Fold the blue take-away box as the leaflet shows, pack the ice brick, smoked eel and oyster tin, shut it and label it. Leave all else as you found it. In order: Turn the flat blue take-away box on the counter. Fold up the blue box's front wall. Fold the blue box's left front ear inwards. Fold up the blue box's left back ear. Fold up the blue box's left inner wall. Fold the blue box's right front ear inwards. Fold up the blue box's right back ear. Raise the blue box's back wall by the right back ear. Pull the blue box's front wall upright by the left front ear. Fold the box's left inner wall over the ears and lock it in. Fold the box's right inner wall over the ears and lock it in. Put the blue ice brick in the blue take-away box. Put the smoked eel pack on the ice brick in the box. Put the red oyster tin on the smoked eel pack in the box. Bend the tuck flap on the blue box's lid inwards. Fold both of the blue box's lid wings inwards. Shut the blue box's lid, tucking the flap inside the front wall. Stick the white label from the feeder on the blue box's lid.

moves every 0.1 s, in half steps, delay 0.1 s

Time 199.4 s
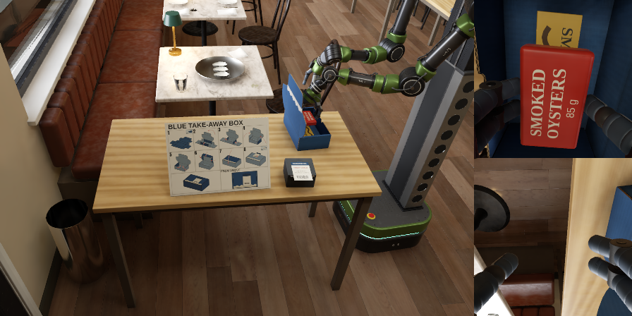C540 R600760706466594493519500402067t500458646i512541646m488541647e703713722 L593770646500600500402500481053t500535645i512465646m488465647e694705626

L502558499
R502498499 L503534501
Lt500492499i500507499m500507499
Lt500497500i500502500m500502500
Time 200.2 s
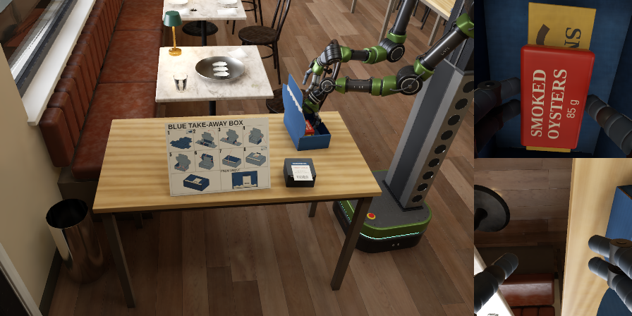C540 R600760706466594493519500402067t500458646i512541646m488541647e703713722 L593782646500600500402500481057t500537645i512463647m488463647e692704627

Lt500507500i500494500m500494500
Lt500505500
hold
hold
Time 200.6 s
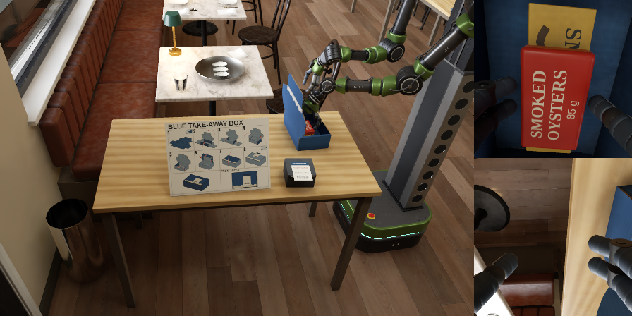C540 R600760706466594493519500402067t500458646i512541646m488541647e703713722 L593782646500600500402500481069t500544645i512457647m488457647e692704627

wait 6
L504464498
L505430498
L515406500
L530404504
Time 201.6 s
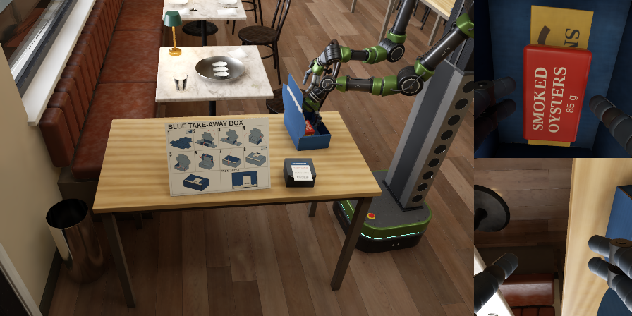C540 R600760706467594493519500402067t500458646i512541646m488541647e703713722 L593777646500600500402500481069t500544645i512457646m488457647e693705626

L555418511
L569436513
L559460511
hold
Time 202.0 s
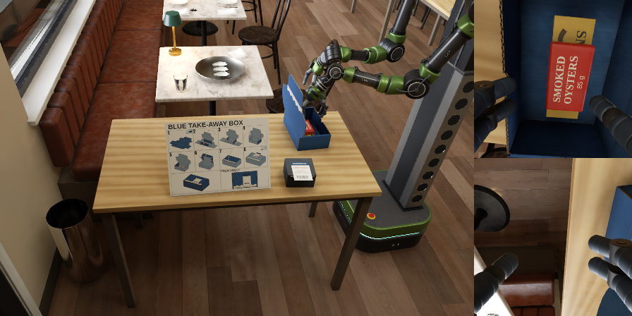C540 R600760706467594493519500402067t500458646i512541646m488541647e703713722 L600763647499600500402499481069t500544645i512457646m488457647e701708625

hold
hold
hold
hold
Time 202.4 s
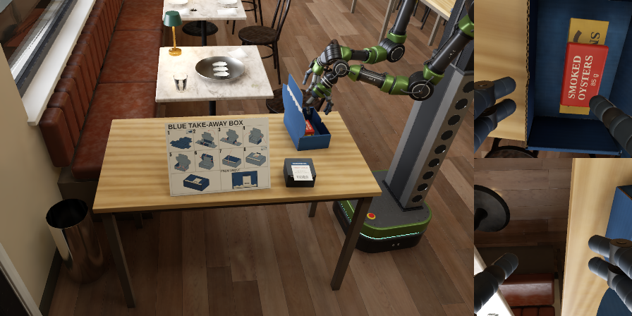C540 R600760706466594493519500402067t500458646i512541646m488541647e703713722 L604761648500600500402500481069t500544645i512457646m488457647e704709624

Lt500502500i500498500m500498500
Lt500510502i500491502m500491502
Lt500520502i500481502m500481502
Lt500525500i500474500m500478500
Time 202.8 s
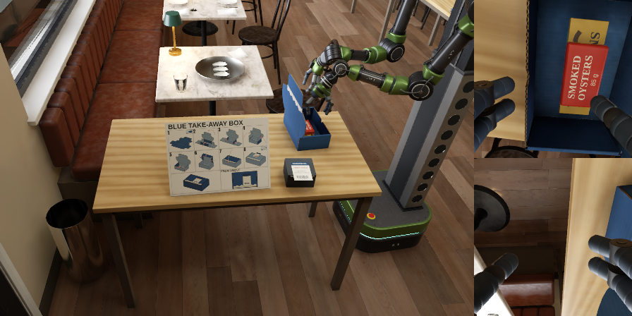C540 R600760706466594493519500402067t500458646i512541646m488541647e703713722 L604761648500600500402500481075t500547646i512455647m488454647e704709624

Lt500521498i500482499m500478498
Lt500513498i500487498
hold
Li500496499
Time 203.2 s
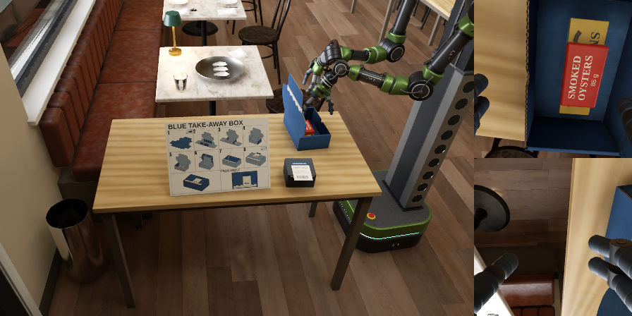C540 R600760706467594493519500402067t500458646i512541646m488541647e703713722 L604761648500600500402500481126t500573646i512430648m488429647e704709624

hold
Rt500498500i500502500m500502500
Rt500490502i500510502m500510502
Rt500481502i500516502m500516502
Rt500475500i500526500m500526500
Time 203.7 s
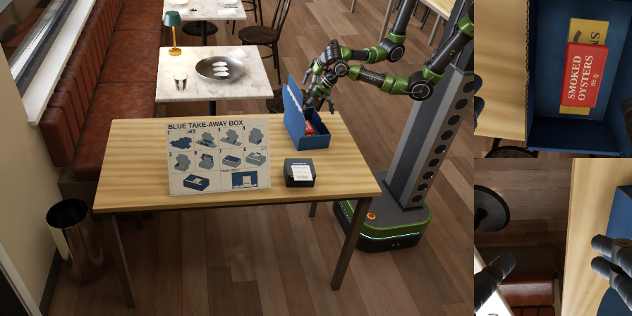C540 R600760706466594493519500402078t500452647i512547648m488547648e703713722 L604761648500600500402500481126t500575645i512427647m488426647e704709624

Rt500478498i500520499m500520499
Rt500485498i500516498m500516498
Ri500508499
hold
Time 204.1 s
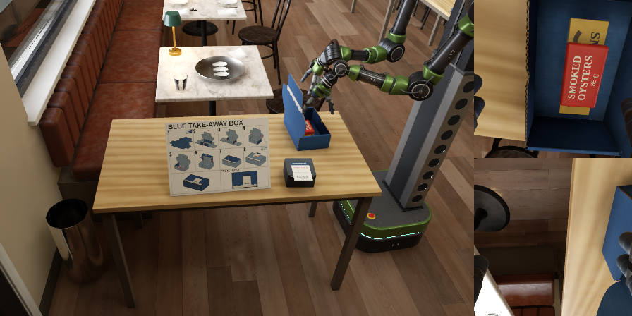C540 R600760706466594493519500402126t500426646i512571647m488571647e703713722 L604761648500600500402500481126t500575645i512426647m488426647e704709624

hold
R491472465480524509500t500508500i500491500m500492500 L503492492529474501500t500491500i500508500m500508500
R481446427457548517500t500512500i500488500m500488500 L502488484559446500500t500488500i500512500m500512500
R472424396437566521500i500490499m500489499 L501482478582424499500t500489500i500511500m500511500
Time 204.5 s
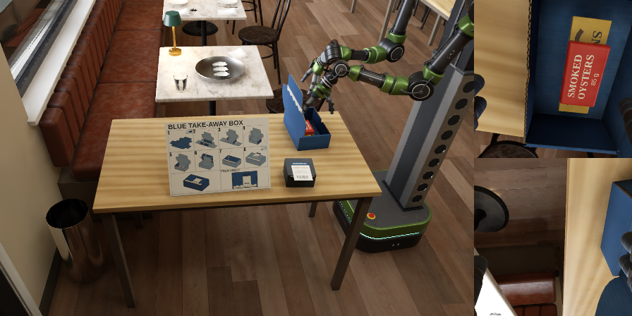C540 R599758703464593491513495401122t500429646i512568648m488568647e703713722 L604761648500600507403501475122t500570646i512431647m488431647e704709624

R470418387426570521500t500510499i500490499m500490499 L502482475591418497500t500489499i500511499m500511499
R470418387423568518500t500510500i500489500m500489500 L503480477590416496500t500489500i500511500m500511500
R471418388422566517500t500511500i500488500m500488500 L505482481589414494500t500489500i500511500m500511500
R471418388425566513500t500511500i500488500m500488500 L505482482587412490500t500488500i500512500m500512500
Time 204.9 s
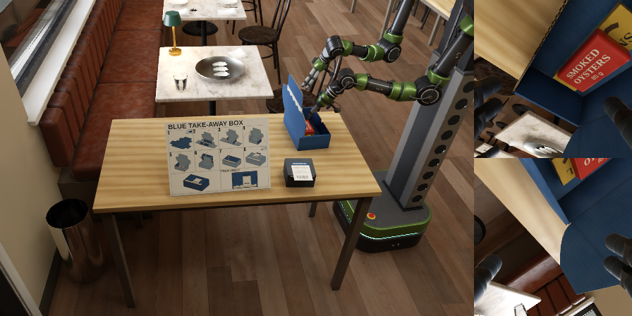C540 R593745684445579473478455413095t500443646i512555647m488554647e697712719 L604758645487584552424526440093t500556646i512446647m488446647e710711618

R468418387428566510500t500511499i500489496m500488495 L505484482588412487500t500488496i500512496m500512496
R467416385434568505500t500511494i500488491m500488490 L505486481588412486500t500488492i500512492m500512492
R467416385442570502500t500512489i500487485m500488486 L505488481587412484500t500487485i500513485m500513485
R468416383452572499500t500511486i500495493m500495493 L505490482585412480500t500489489i500509490m500510490
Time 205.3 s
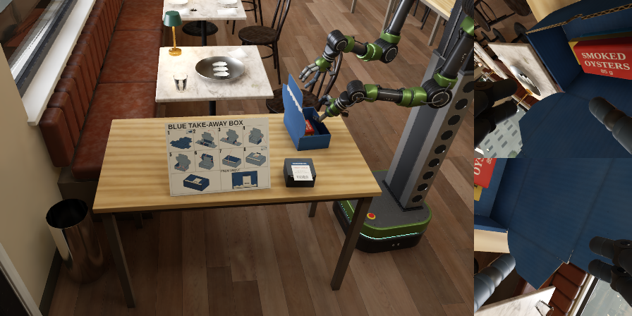C540 R587731665429563469455425451064t500457643i512539641m488538640e691711714 L604754643459553574462564433062t500541640i512461641m488461641e719713616

R471420388462572497500t500504493i500496493m500497494 L507490482586412478500t500495499i500503500m500503500
R480442419475552498500t500503495i500500499m500500499 L507494482585414476500t500499497i500501497m500501497
Rt500502501i500497498m500497498 L507496482586414473500t500497498i500502498m500501498
Rt500502498i500499499m500499499 L507502482585414469500t500489494i500508495m500508495
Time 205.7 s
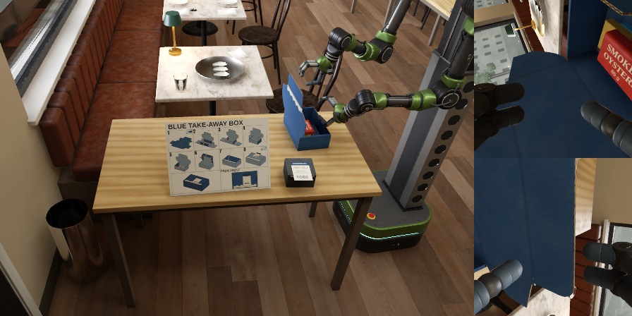C540 R582719649421559484443419486051t500465632i512533633m488533633e680706703 L604752639428525565500593463048t500533633i512468634m488468634e729713616

R503496501498502501500t500503499i500498499m500498499 L509504485586414467500t500499498i500500498m500500498
Rt500505498i500497499m500497499 L509506485585416465500t500496497i500504497m500504497
Rt500499499i500501500m500501500 L507508486585416465500t500504500i500498499m500498499
Rt500498499i500501500m500501500 L504508485586418462500
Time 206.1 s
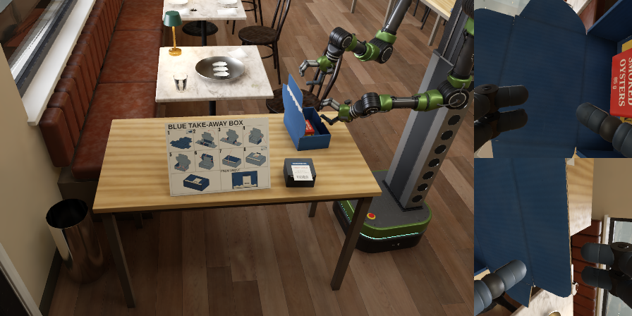C540 R582718648420559485442419489045t500469631i512531632m488531632e679706702 L604753636407517533524595518039t500528629i512472630m488472630e737713616

L504508485586418462500
L505508487587420460500
L505508487588422457500
L503508488590424456500
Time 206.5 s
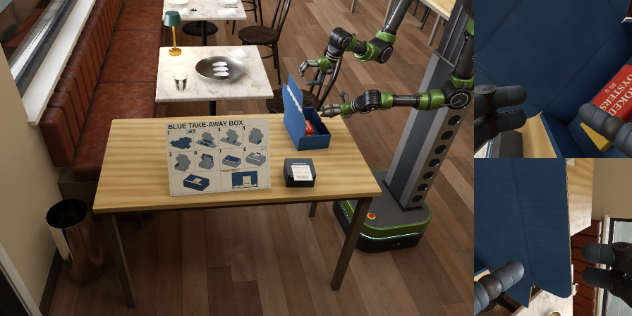C540 R581718648420559485442419489049t500466630i512532632m488532632e679706702 L605755632405531499522567571043t500531629i512470630m488470630e739713615

L503508486590426456500
L502510484591428454500
L503514477586432456500
L510538448563452468500
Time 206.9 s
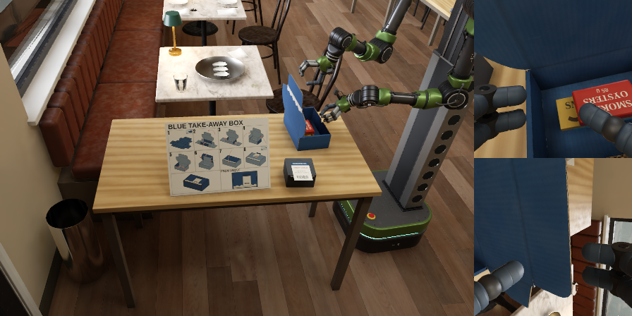C540 R582718648420559485443419489049t500466630i512532632m488532632e679706702 L605757629421559485496519598043t500531629i512470630m488470630e737713615

L516564423534474483500
L517558429
L512534458
hold
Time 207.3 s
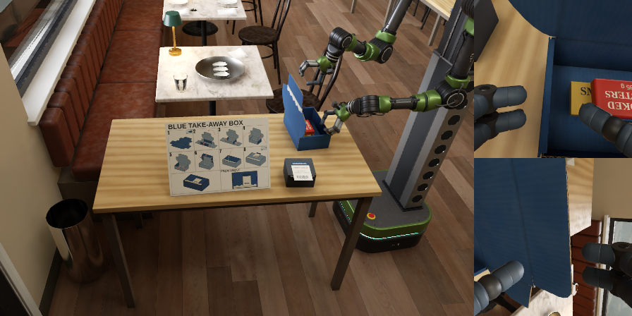C540 R581718648420559485442419488049t500466630i512532632m488532632e679706702 L607766619430571487481500598043t500531629i512470630m488470630e734713616

hold
hold
hold
hold
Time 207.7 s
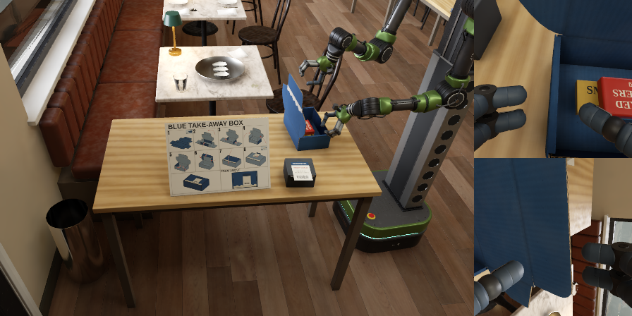C540 R582718648420559485442419489049t500466630i512532632m488532632e679706702 L607767618430571487481500598043t500531629i512470630m488470630e735713616

hold
R501498502
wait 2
R485510500t500501500 L496518502t500495500i500505500m500505500
R470520496t500505498i500497499m500497499 L491536500
R458530494t500502500i500499500m500499500 L487552499t500495500
R453534492t500505498i500496499m500496499 L486554497t500498500
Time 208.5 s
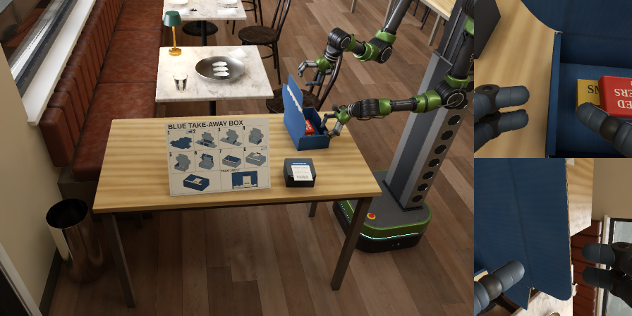C540 R579720648420559485443419489047t500468630i512532632m488532632e678705701 L607769618430571487481500598037t500527629i512473630m488473630e733713616

R453534492t500499500i500499499m500499499 L488556499t500496498i500503499m500503499
R456532493497500499500t500499500 L489552500t500498500i500503500m500503500
R471522498 L494538501t500496499
Lt500500501i500501501
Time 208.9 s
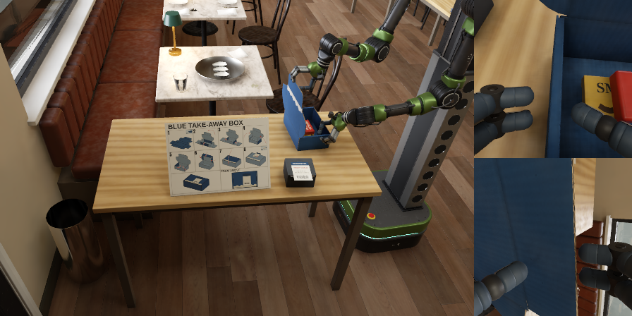C540 R571726646421559485442419489043t500469629i512529631m488529630e674703700 L604778617430571487481500598030t500523628i512477630m488476630e729713616

R498502501500500500500 Lt500497499i500502499m500502499
Rt500504500i500496500m500496500 Lt500497501i500504500m500504500
Rt500505500i500495500m500495500 Lt500496501i500505501m500504501
Rt500505500i500495500 Lt500496501i500504501m500504501
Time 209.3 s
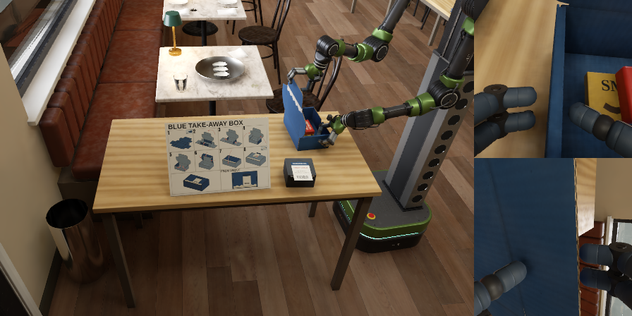C540 R569727646421559485442419489043t500469629i512529631m488529630e673703699 L604781617430571487481500598025t500521628i512479630m488479630e727713615

Rt500505500i500495500m500495500 Lt500495500i500505500m500504500
Rt500505500i500495500m500495500 Lt500495500i500505500m500505500
Rt500505500i500495500m500495500 Lt500495500i500505500m500505500
Rt500505500i500495500m500495500 Lt500495500i500505500m500505500
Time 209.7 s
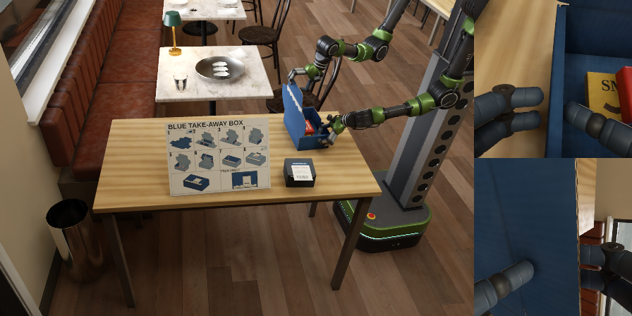C540 R569727646421559485442419489030t500476629i512523630m488523630e672702699 L604781617430571487481500598014t500515629i512484631m488484630e727713615

Rt500505500i500495500m500495500 Lt500499500i500505500m500505500
Rt500505500i500495500m500495500 Lt500501500i500505500m500505500
Rt500505500i500495500m500495500 Lt500497498i500502499m500502499
Rt500499500i500495500m500495500 Lt500489494i500506496m500505497
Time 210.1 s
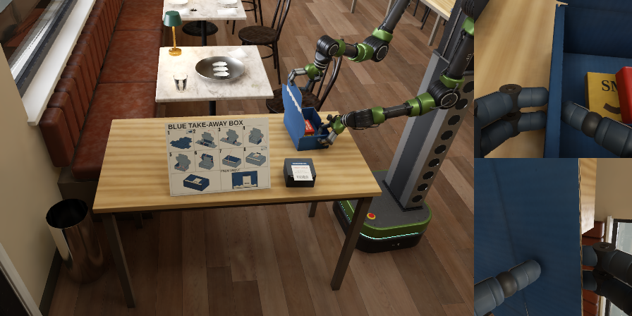C540 R569727646421559485442419489019t500481629i512517631m488517630e673702699 L604781617430571487481500598008t500513630i512489631m488489631e727713615

Rt500503498i500498499m500498499 Lt500484489i500510493m500509494
Rt500510494i500494496m500494496 Lt500484488i500512492m500511493
Rt500516490i500491494m500491494 Lt500485489
Rt500515491i500489494m500489494 Lt500485490i500512493m500511494
